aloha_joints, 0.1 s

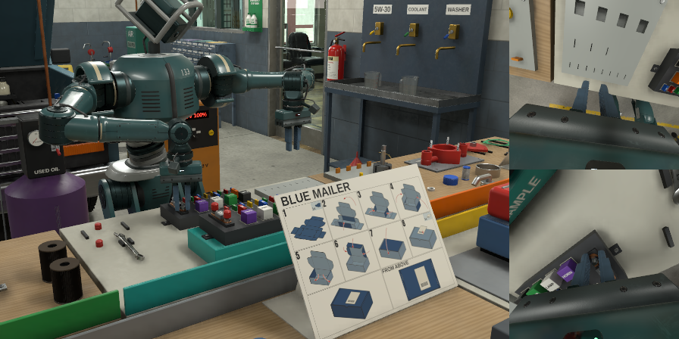R joints 83 35 -94 109 -99 84 -81, 412 -110 908, 1 0 -100, -41 -91 0, 17. L joints 79 78 -73 127 92 -96 47, 346 321 997, 0 0 -100, -2 -100 0, 20. Torso joints 407. Base. Camera 1672 -718 1431, -79 53 -29, 56 83 0
[1.376, 1.367, -1.274, 2.209, 1.600, -1.677, 0.820, 0.18, 1.445, 0.615, -1.639, 1.905, -1.721, 1.473, -1.419, 0.15, 0.407, 0.000, 0.000, 0.000]

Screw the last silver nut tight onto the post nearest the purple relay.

[1.376, 1.368, -1.273, 2.209, 1.600, -1.677, 0.820, 0.18, 1.458, 0.609, -1.655, 1.901, -1.714, 1.458, -1.911, 0.26, 0.407, 0.000, 0.000, 0.000]
